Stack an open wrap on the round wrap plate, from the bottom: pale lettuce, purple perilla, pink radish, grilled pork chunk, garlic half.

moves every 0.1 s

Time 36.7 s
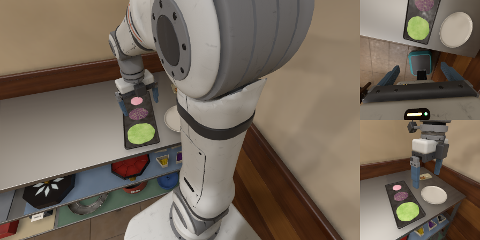C550 R466613356500600500583500556110e510517284

hold
B504500500
B513500500
B525500500
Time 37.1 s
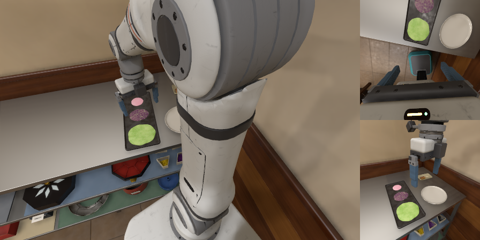C550 R466613357500600501583500556110e510517283

B534500500
B539500499
B538500499
B532500499
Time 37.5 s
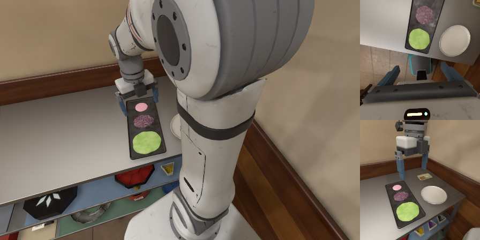C550 R466614356500600500583500556110e511517282

B522500499
hold
hold
hold
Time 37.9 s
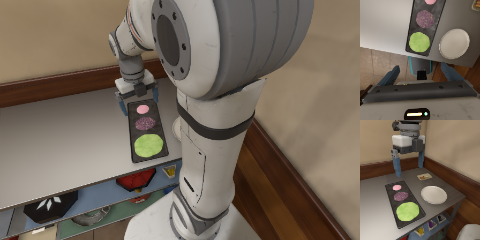C550 R466613357500600500583500556110e510517284

hold
hold
hold
R500509501500500500460 B500500500
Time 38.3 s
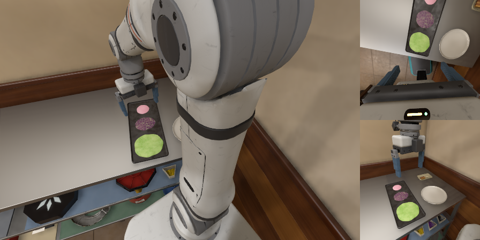C550 R466614357500600500583500556110e510517284

R498519502500500500460
R497531504500501500460
R496537504500501500460
R496545505500501500460
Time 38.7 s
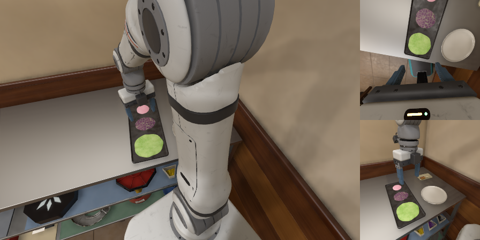C550 R464627358500600500583500555076e506518290

R495549506500501500460
R495551506500501500465
R496551506
R496551506
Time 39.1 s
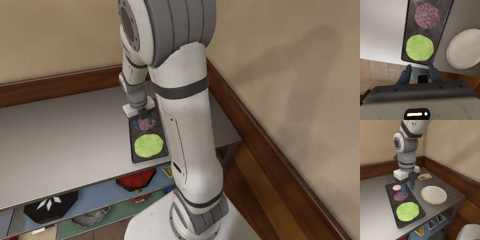C550 R463648361500600500584500554040e497522304

R495551506
R495550505500501500500
R496549505
R497545504
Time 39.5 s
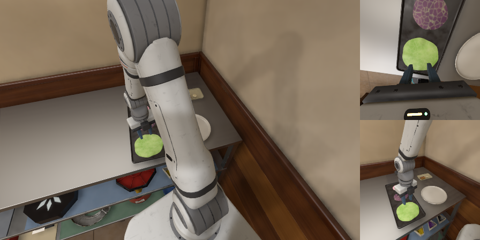C550 R461669363500600499584500554036e488530320

R498539502501501501500
R499530501
R500522500500501500500
R500513501
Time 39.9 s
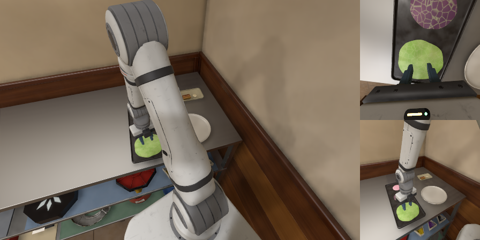C550 R460680363500600500585500553036e482537329

R500507500
hold
R500501499
hold
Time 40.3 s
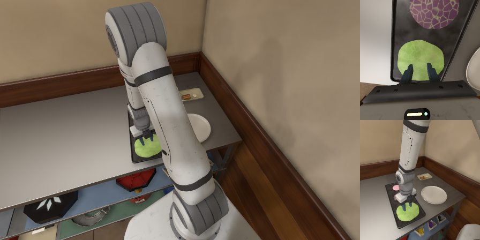C550 R460682363500600500585500553036e481539331

R500500500
hold
R502501500
R502503500
R502505500
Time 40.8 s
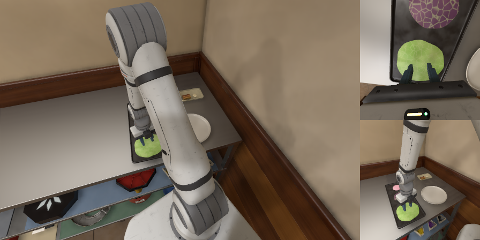C550 R461682364500600500585500553036e481539331

R501505500
R500505500
R500505500
R500506500
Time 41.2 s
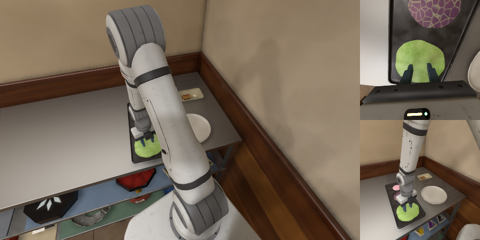C550 R461684364500600500585500553036e480540333

R500506500
R500506500
R500506500
R500506500
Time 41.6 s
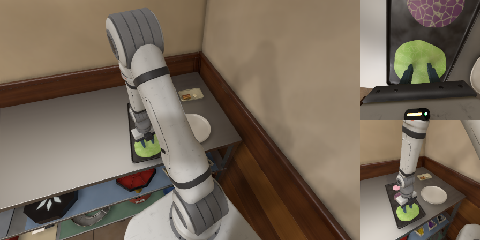C550 R461687364500600500585500553036e479542334

R500506500
R500506499
R500500500
hold
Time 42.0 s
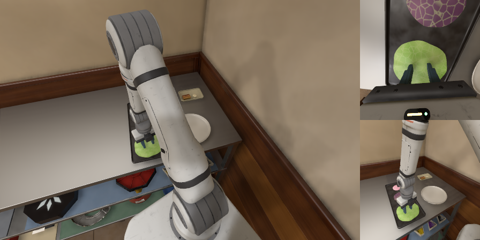C550 R461688364500600500585500553036e478543335

R500500500
hold
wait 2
R500501499
R500503500
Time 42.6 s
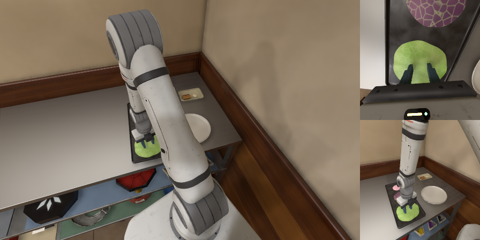C550 R461688364500600500585500553036e479543335

R500503500500500500497
R500503500500500500490
R500503499500500500504
R500503499500500500509
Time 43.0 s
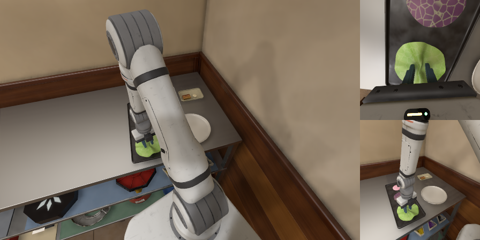C550 R461688364500600500585500553027e478543335

hold
hold
hold
hold
R501503500500500500490
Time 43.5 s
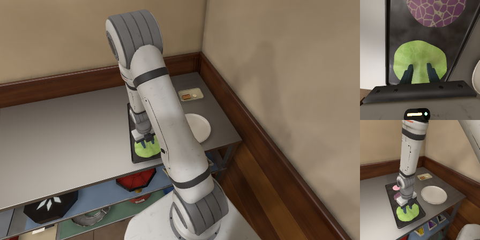C550 R461688364500600500585500553036e478543335

R501504500500500500490
R500503500500500500490
R500503500500500500490
R500503500500500500490
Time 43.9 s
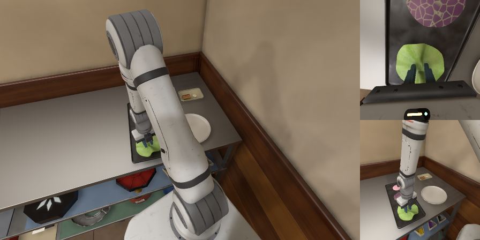C550 R461688364500600501585500552017e479543335

R500503499500500500491
R500503499499500500492
R500503500499500500495
hold
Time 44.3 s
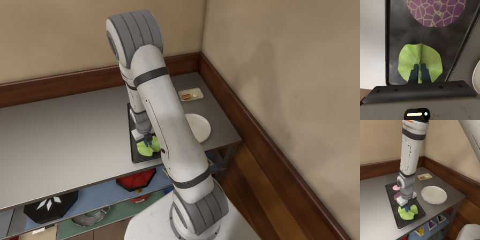C550 R461688364500600500585500552008e479543335

hold
hold
hold
hold
R501493500
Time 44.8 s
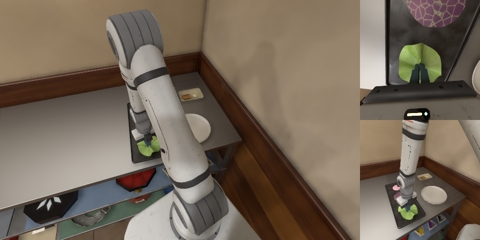C550 R461688364500600500585500552003e479543335

R501482500
R500468500500503500490
R502458501500506500500
R509453505500508499500
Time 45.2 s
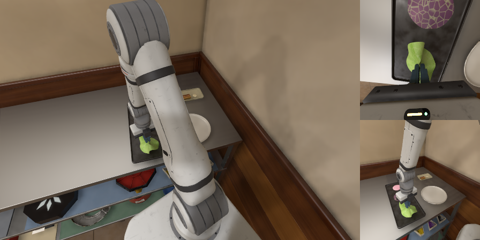C550 R461676364499600500587500549003e484535327

R520455509500510499500
R533467516500511500500
R544481521500511500500
R550493524500510500500
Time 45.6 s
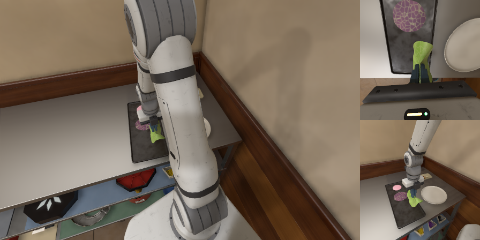C550 R473662370499600500593501536003e495528320

R551499525500510499500
R552502524500511499500
R552502525500511499500
R552502525500511499500
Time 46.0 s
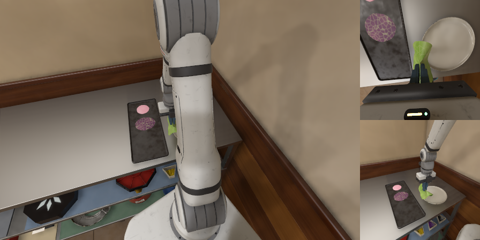C550 R494662379499600500598501522003e505529325

R550503524501510499500
R545508521501510499500
R537513518500510499500
R524518512500510499500
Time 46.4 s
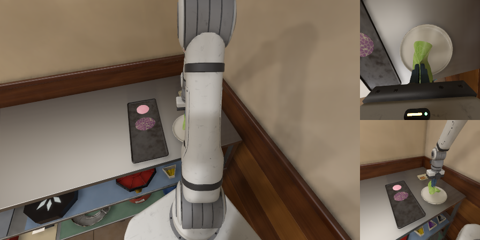C550 R512665388500600500600500507003e513533332

R512518507500508500500
R504514502501505500500
R501508500500503500500
hold
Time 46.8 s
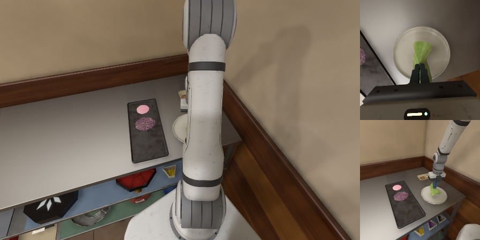C550 R516671390500600500600500499003e515536337

hold
R500500500
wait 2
R502509501
R504519501
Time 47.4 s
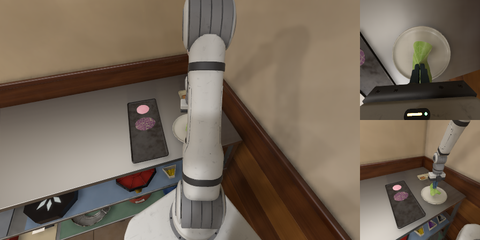C550 R516672390500600500600500499003e515537338

R504527501
R502529501
R501526500
R500521499
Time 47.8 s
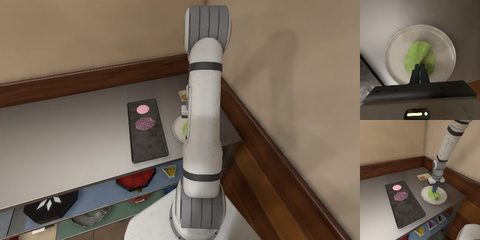C550 R517683390500600499600500499003e516543346

R500514499
R500509499
R500505500
hold
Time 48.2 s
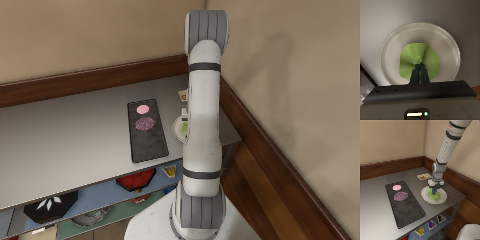C550 R517687390500600500600500499003e516546348

hold
hold
R500500500
hold
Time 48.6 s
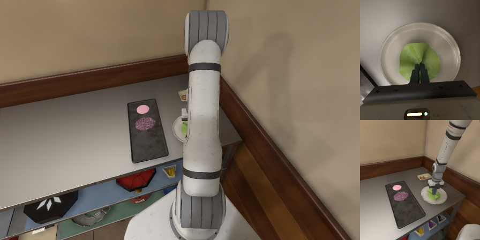C550 R517687390500600500600500499003e516546348

R500500500
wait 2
R500500500500500500535
R500499500
hold
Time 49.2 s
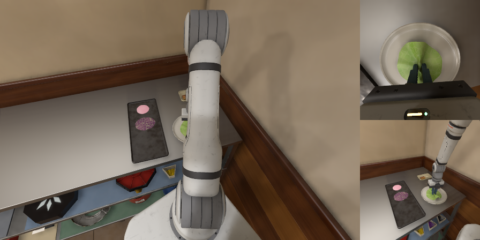C550 R517687390500600500600500499016e516546348

hold
hold
hold
hold
hold
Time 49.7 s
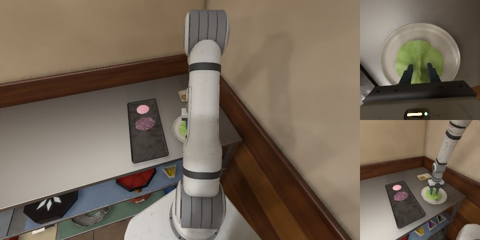C550 R517687390500600500600500499038e516546348

R500490500501501500494
R498480500501500500500
R490471501500498500500
R479469503500495500500
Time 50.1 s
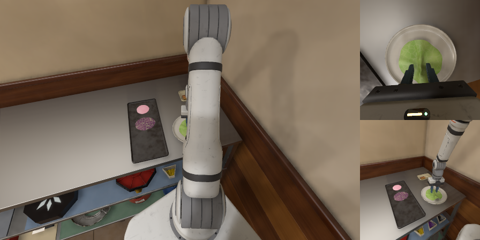C550 R515680390500600500600500499032e515541343

R465475506500493500500
R454484507500491500500
R448493507499491500500
R446497508500491500500
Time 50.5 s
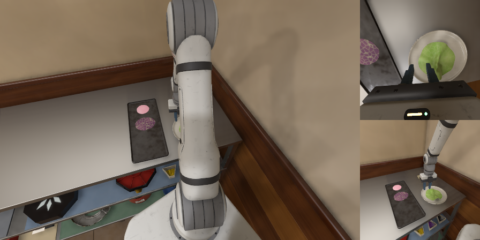C550 R498672393500600500599500510032e506538339

R446500508500491500500
R446500508500490500500
R446500508500490501500
R447501507500491501500
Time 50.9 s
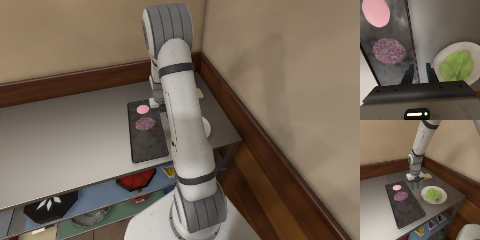C550 R476672396501600500597499524032e494541340

R447504507500491501500
R449508507500491500500
R457515507500491500500
R468521505500491501500
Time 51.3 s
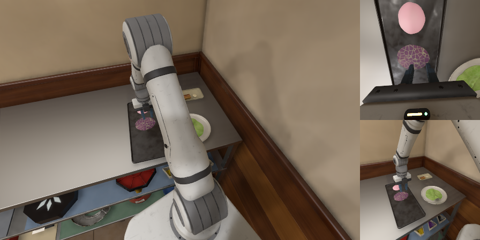C550 R456675399501600500593499536032e483548343

R483523503500492501500
R493520501500493501500
R499514500
R500508500501498500500
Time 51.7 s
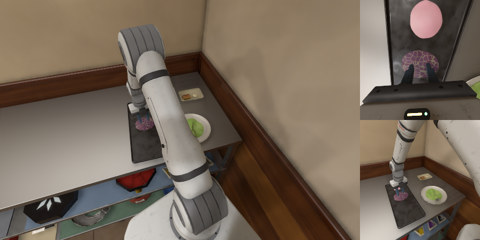C550 R451684399500600500589500545032e478554347

hold
R500501499
hold
hold
R502504498
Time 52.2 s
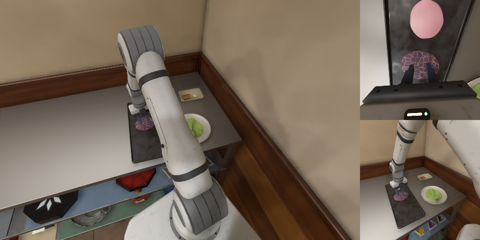C550 R451685399500600501589499545032e478554347

R503508497
R502510497
R501508499
R500505500
